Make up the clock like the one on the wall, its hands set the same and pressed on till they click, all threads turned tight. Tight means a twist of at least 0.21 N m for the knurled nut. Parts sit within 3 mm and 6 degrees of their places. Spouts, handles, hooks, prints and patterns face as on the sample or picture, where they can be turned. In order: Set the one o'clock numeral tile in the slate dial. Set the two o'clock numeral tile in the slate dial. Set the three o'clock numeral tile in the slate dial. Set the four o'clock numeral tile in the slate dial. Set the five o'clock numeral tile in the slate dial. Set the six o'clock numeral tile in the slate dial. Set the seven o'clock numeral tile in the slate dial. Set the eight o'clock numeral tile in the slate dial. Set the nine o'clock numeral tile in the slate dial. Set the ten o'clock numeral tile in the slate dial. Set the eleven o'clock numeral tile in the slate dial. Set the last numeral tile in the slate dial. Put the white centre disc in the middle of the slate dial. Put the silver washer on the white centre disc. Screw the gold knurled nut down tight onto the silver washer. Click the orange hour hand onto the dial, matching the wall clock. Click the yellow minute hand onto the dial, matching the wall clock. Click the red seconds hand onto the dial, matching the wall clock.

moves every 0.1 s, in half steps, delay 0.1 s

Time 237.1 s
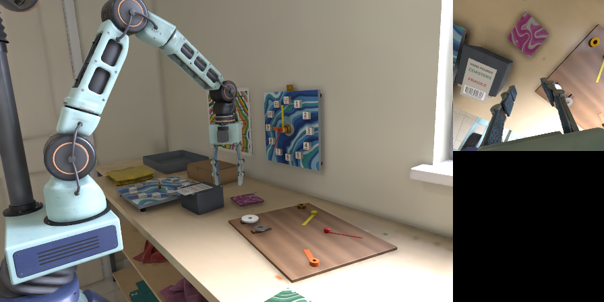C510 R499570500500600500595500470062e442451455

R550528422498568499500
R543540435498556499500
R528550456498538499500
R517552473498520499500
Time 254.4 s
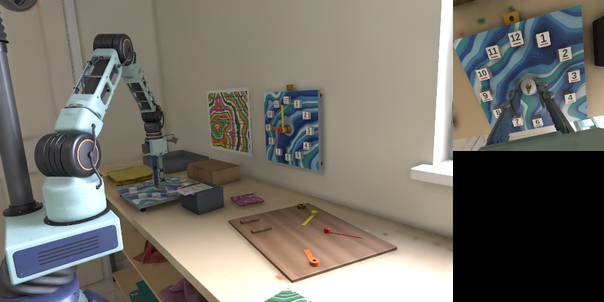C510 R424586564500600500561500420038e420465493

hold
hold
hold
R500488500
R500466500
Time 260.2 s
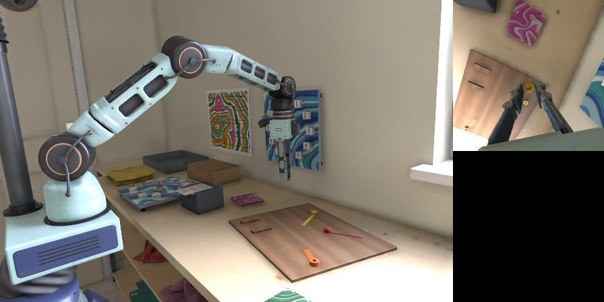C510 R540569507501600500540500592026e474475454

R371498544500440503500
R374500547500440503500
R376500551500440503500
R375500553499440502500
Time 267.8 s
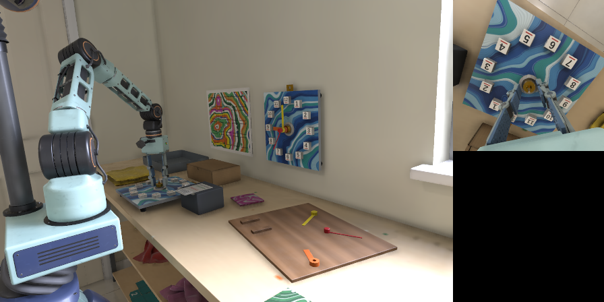C510 R424585564500600500402500520039e392468497

R500500500500426500500
R500500500500392500500
R502500501500382500500
R500500503500382500500
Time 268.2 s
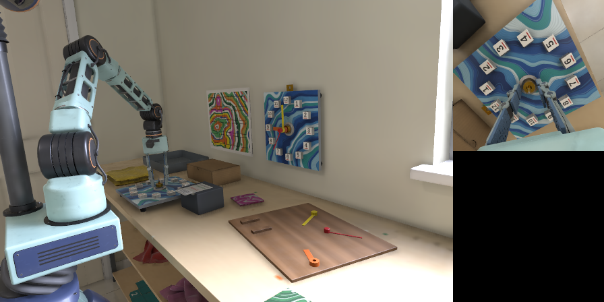C510 R424585564501600501408501462038e397467496

R499498502500382500500
R500500500500382500500
R500500500500382500500
R500500500498382499500
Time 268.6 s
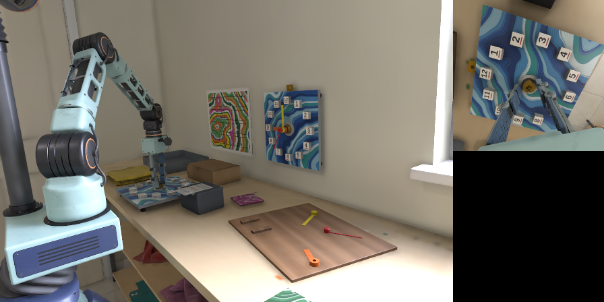C510 R424585564500600501472501404038e405465494

R499500502498380499500e528500497
R499500502499380502500
R498500499499382502500
R500500500500382500500
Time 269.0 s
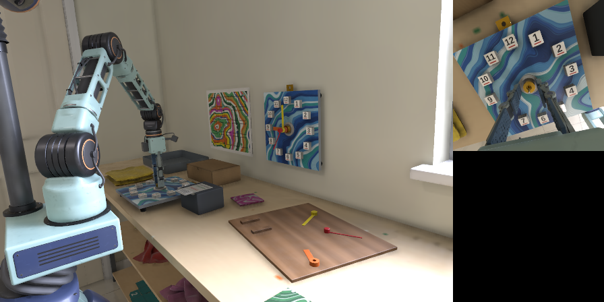C510 R424585565500600501558500419038e412464493

R498500499500382500500
R498500499500380500500
R498500499500382500500
R500502500500382500500
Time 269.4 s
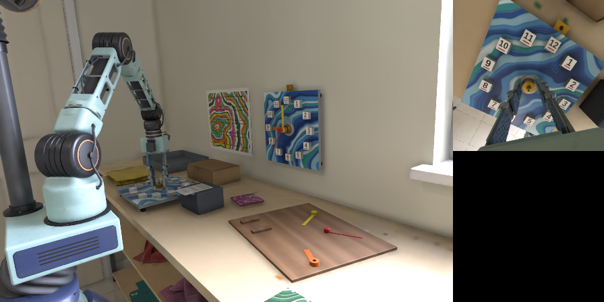C510 R424584564500600501600500494038e420464492

R500502500498380499500
R500500500498382499500
R498498499500380500500
R500500497499382502500
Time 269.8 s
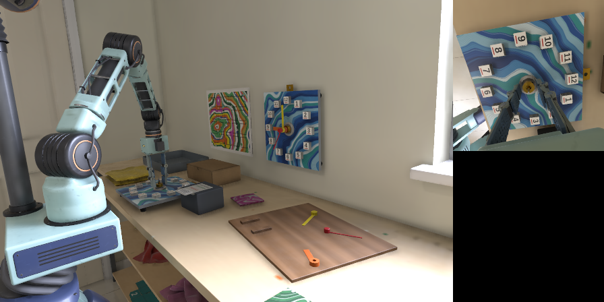C510 R424585564501600500567499575038e427466492

R500502500499382502500
R502500501500382500500
R501500498500380500500
R498500499500380500500
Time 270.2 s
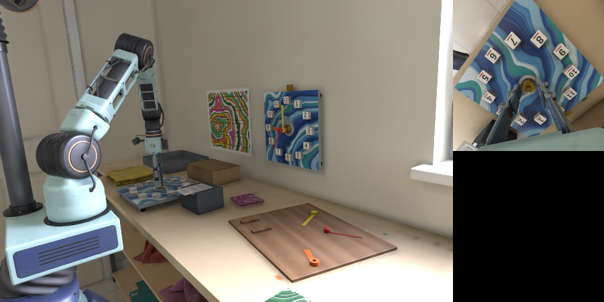C510 R424584564500600500484500599038e435468491

R500500500500380500500
R501500498500382500500
R501500498500382500500
R500502500500408500500
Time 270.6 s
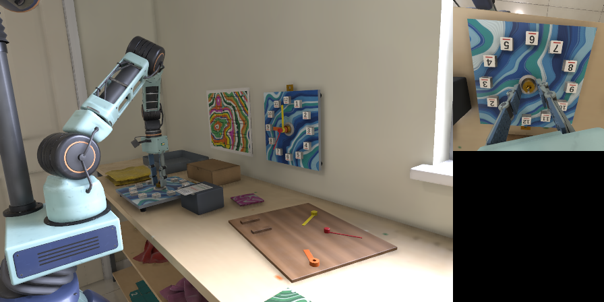C510 R424584564501600500419501558038e443471490

R500500503500456500500
R500500500500490500500
hold
hold
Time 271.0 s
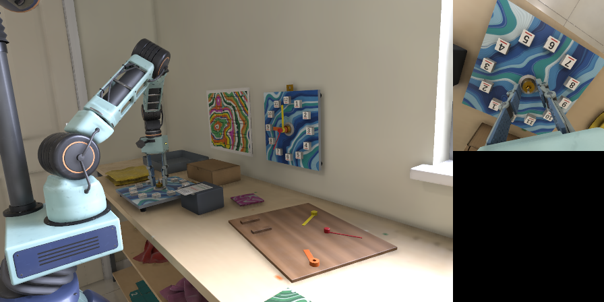C510 R424585564501600500402501519039e447474489

R500500500500500500461
hold
hold
hold
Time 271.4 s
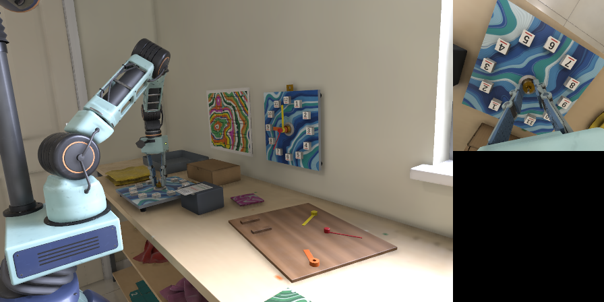C510 R424585564501600500402501519026e447474489

hold
hold
hold
hold
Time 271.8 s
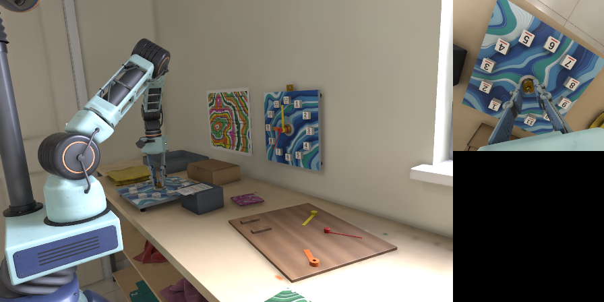C510 R424585564501600500402501519025e447474489

R500500500500528500500
R500502500500574500500
R500502500500608500500
R500502500500618500500
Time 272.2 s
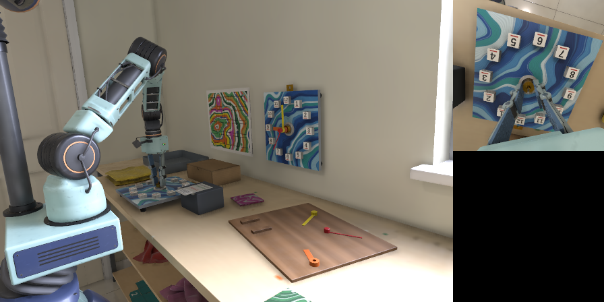C510 R424585564501600500415501553025e445472490

R500502500500618500500
R500502500500620500500
R500502500500620500500
R500502500500620500500
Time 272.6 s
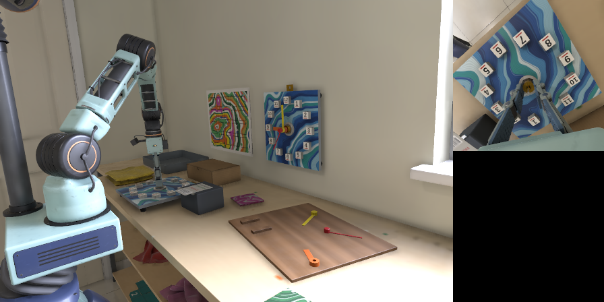C510 R424585564500600500489500599025e437469491

R500502500500620500500
R500502500500620500500
R500502500500618500500
R500502500500618500500
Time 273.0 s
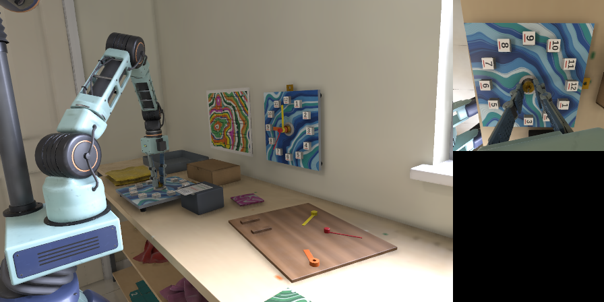C510 R424585564500600500571500571025e429466491

R500502500500620500500
R500502500500618500500
R500502500500618500500
R500502500500620500500
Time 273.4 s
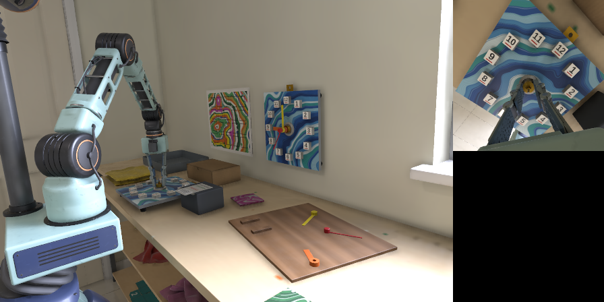C510 R424585564499600500599501489025e422465492

R500502500500618500500
R500502500500618500500
R500502500500618500500e455502507
R502502501500618500500
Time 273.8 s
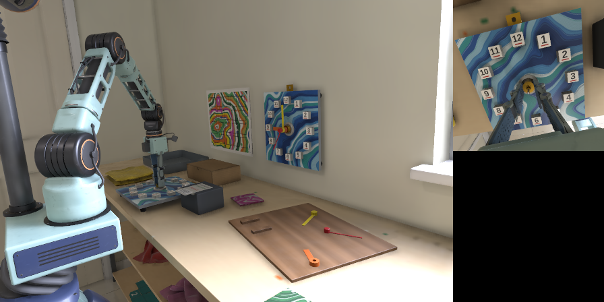C510 R424585564500600501553501415025e414464493

R502502501500618500500
R502502501500620500500
R502502501500622500500
R502502501500620497500
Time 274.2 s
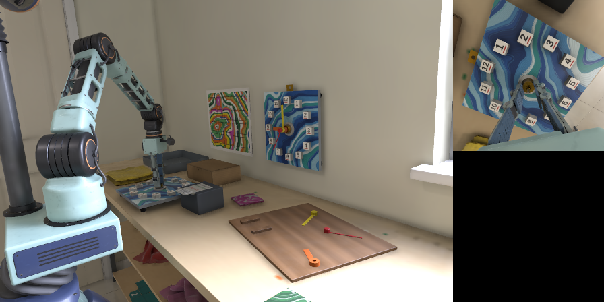C510 R424585564500600501478501402025e405465495

R502502501498618499500
R502502501500620500500
R502502501501620498500
R502502501501618498500
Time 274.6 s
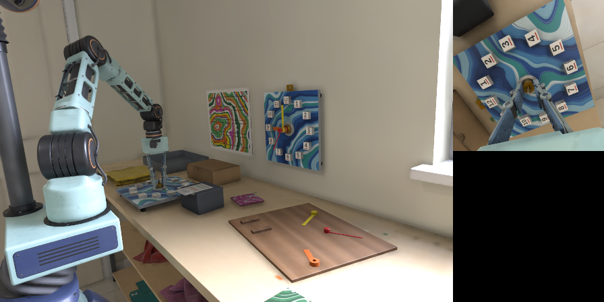C510 R424585564500600500405500467025e397467496

R502502501501592498500
R502500501501544498500
hold
hold
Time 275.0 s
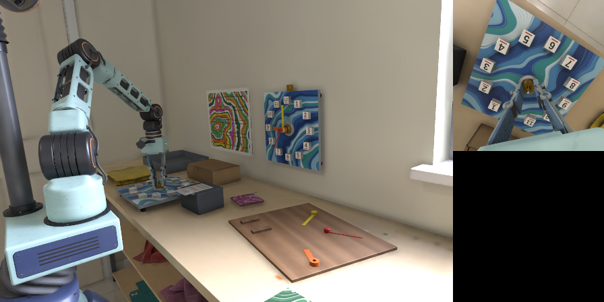C510 R424585564500600500402500520025e392469497

R503500500500500500513
hold
hold
hold
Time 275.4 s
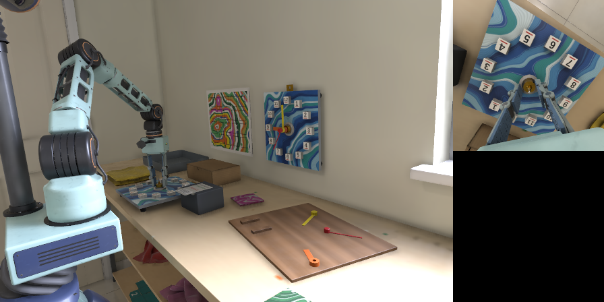C510 R424585564500600500402500520039e392469497

R499500502501492498500
R499500502500450500500
R500500500498404499500
R503500500498384499500
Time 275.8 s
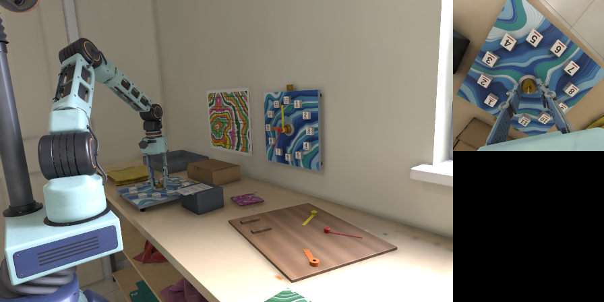C510 R424585564500600500400500494038e393468497

R500500500500382500500
R500500503500380500500
R500498500499382502500
R500500500499382502500
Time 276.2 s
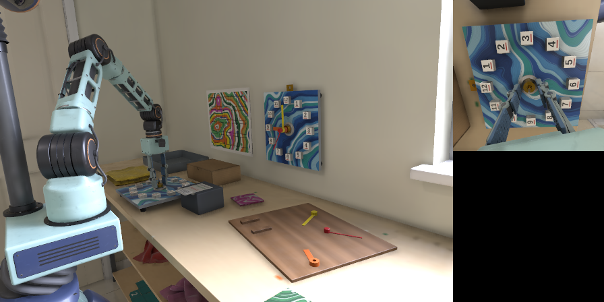C510 R424585564501600501442501418038e401466495

R500500500500382500500
R499500502500382500500
R499500502500382500500
R499500502500382500500
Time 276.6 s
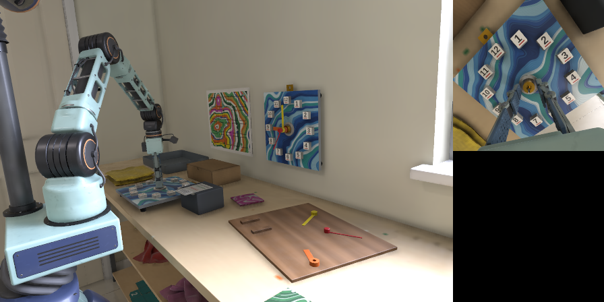C510 R424585564500600501528501404038e409465494

R498500499499382502500
R498500499499380502500
R500502500500382500500
R498500499500382500500
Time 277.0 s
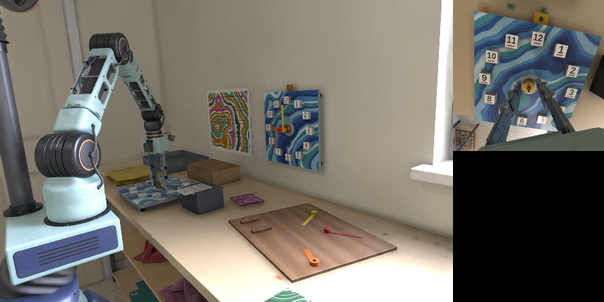C510 R424585564500600501593501462038e417464493

R498500499500382500500
R500500500500382500500
R500500500500382500500
R500500500500382500500
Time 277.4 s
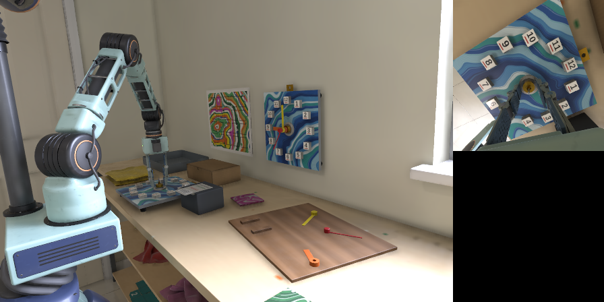C510 R424585564500600500592500538038e425465492

R500500497500382500500
R500502497500380500500
R500500500500382500500e528508497
R500500500500382500500
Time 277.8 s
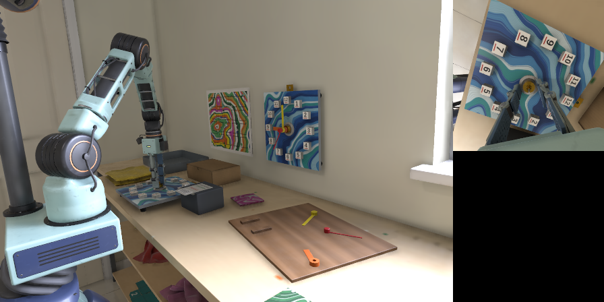C510 R424585564500600500516500599038e433467491

R500500500500382500500
R501502498500382500500
R500500500500382500500
R500500500500382500500
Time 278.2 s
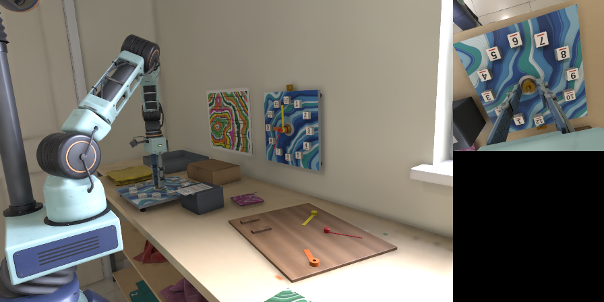C510 R424585564500600500434500575038e440470490

R502500501500388500500
R501500498500432500500
R500500500500474500500
hold
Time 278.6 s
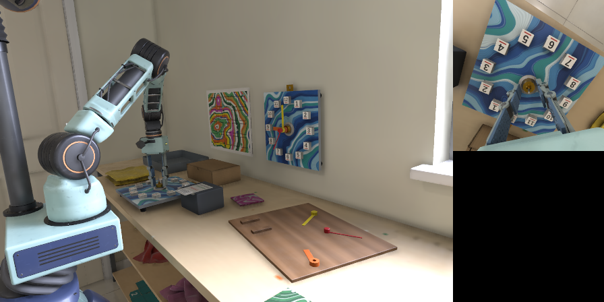C510 R424585564501600500402501520038e446473490

hold
R500500500500502500461
hold
hold
hold
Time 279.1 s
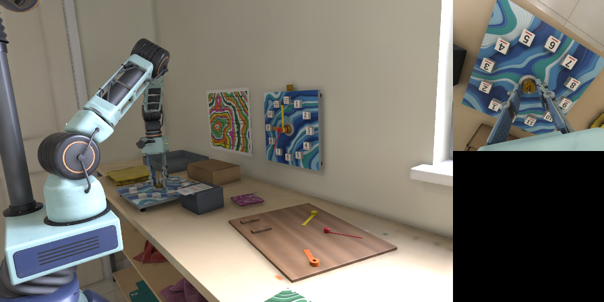C510 R424585564501600500402501520031e446473490

hold
R500500500
hold
hold
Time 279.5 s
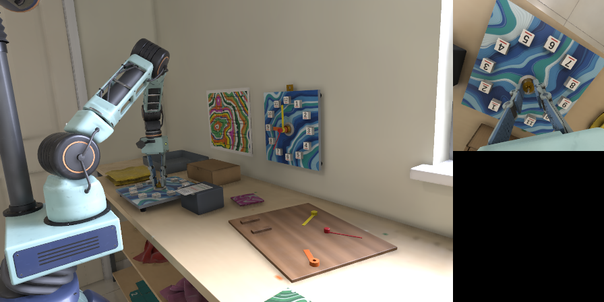C510 R424585564501600500402501520026e446473490

R500500500500508500500
R500500500500550500500
R500502500500594500500
R500502500500614500500
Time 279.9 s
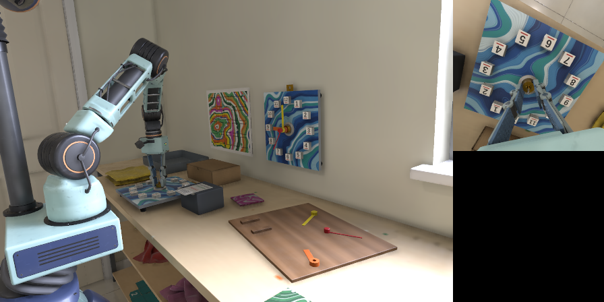C510 R424585564501600500406501535025e445473490

R498502499500620500500
R498502499500618500500
R498502499500620500500
R500502500500618500500
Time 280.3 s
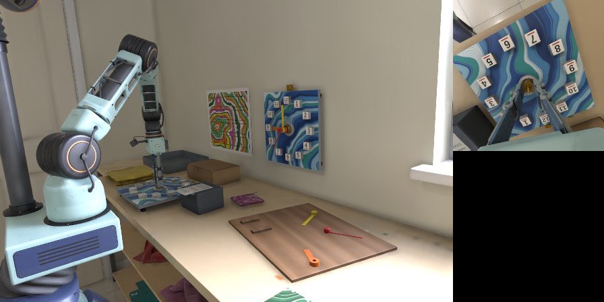C510 R424585564500600500467500594025e437469491

R500502500500618500500
R500502500500620500500
R499502502500620500500
R499502502500618500500
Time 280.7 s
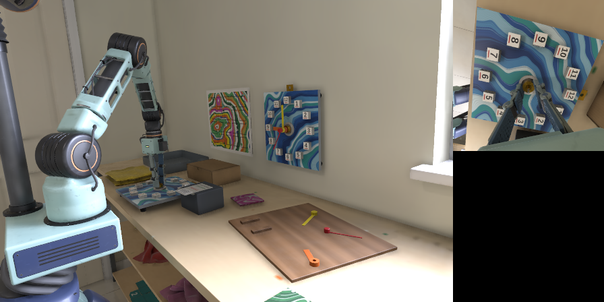C510 R424585564500600500554500584025e429466491

R499502502500618500500
R499502502500620500500
R499502502500618500500
R499502502500618500500
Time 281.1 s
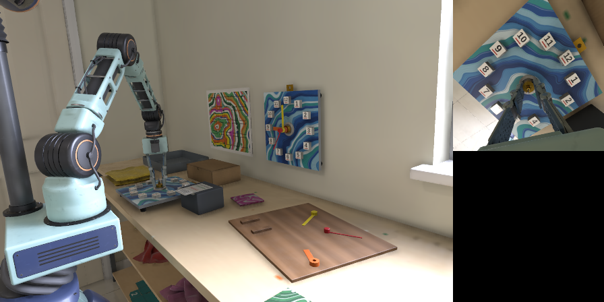C510 R424585564500600500599500511025e422465492

R502502501500620500500
R502502501500620500500
R502502501500618500500
R502502501500618500500
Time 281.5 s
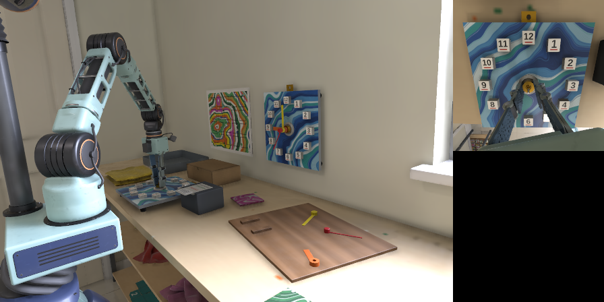C510 R424585564500600501571500429025e414464493

R502502501500620500500
R502502501500620500500
R502502501501620498500
R502502501501618498500
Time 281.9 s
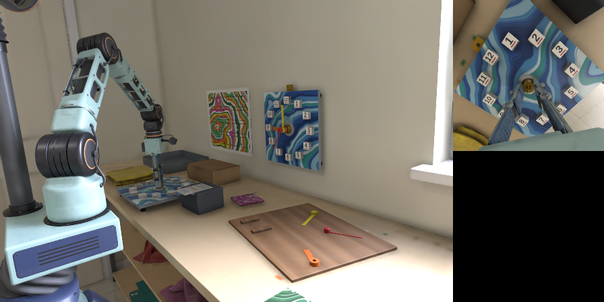C510 R424585564500600500488500401025e407465495

R503502500501618498500
R503502500501618498500
R503502500501620498500
R503502500501618498500
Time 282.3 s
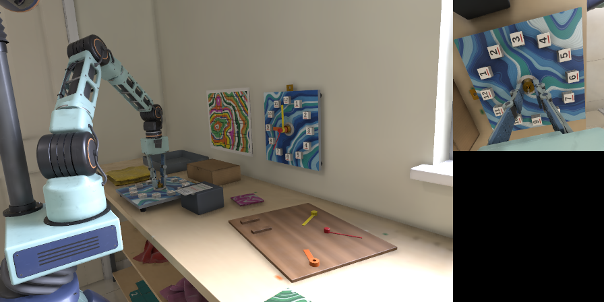C510 R424585564500600500415500447025e399466496

R503502500501612498500
R503500500501570498500
hold
hold
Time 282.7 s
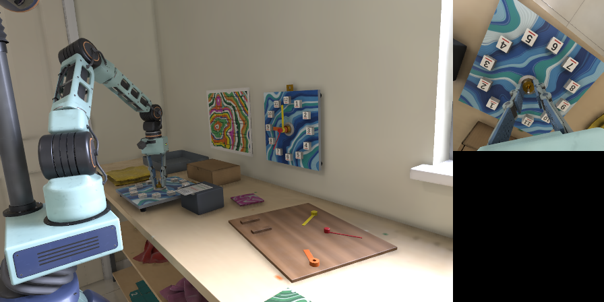C510 R424586564500600501401500516026e393469497

hold
R503500500498506499513
hold
hold
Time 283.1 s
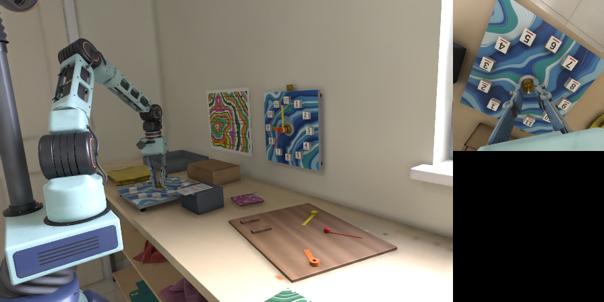C510 R424585564501600500402500518028e392469497

hold
hold
hold
R500490500
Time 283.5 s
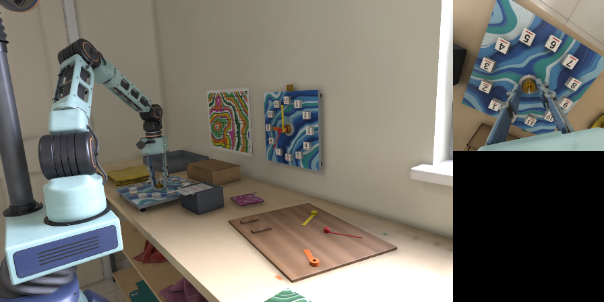C510 R424585564501600500402501519039e392469497

R500468500
R508446491500500500494
R520432472500498500500
R541440446500496500500
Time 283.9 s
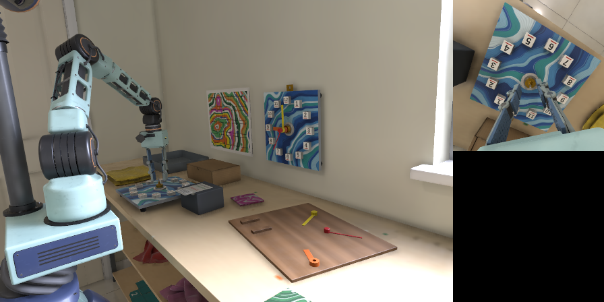C510 R425577563501600500402501519036e392466494

R563462420499492502500
R580482402499490502500
R582494396499488502500
R582498396500486500500e534470455
